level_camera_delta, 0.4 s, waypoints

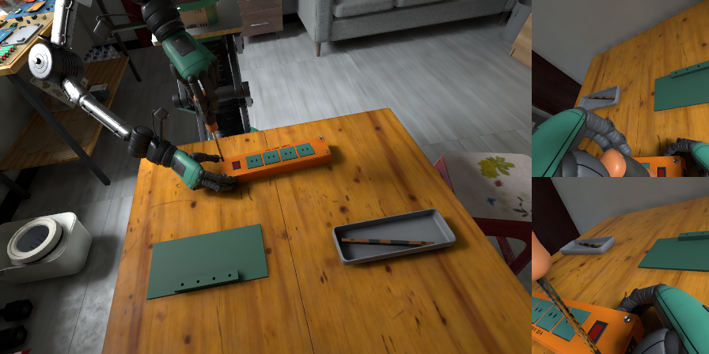R -161 532 477, 76 55 34, 40 1 -92, 68, tips 15 7 124, 24 91 125, 6 90 125, -10 43 56, -22 42 51. L -172 336 495, 5 100 2, -65 2 76, 24, tips 15 -28 124, 23 -65 125, 6 -67 126, -10 -43 56, -21 -38 54. Base. Camera 1237, -8 77 64, 99 10 0

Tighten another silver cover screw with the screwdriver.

R500500500500500500485t502529496i499484500m500485498r500499500l500500500 L502500500501404498485t501473491i498512496m500515494r500500500l501500500
